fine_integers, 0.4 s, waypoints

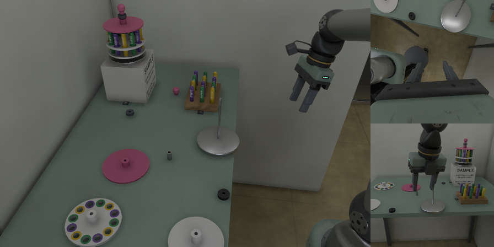R 185 -319 228, 22 14 -97, 30 -95 -7, 54. Base. Camera 378 486 767, 13 -77 -62, -99 -15 -2
18513,-31913,22829,-29807,-4481,-3665,5372,0,0,0

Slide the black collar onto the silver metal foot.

28214,-23386,15824,-27780,-7690,-6434,5372,-3,2,0
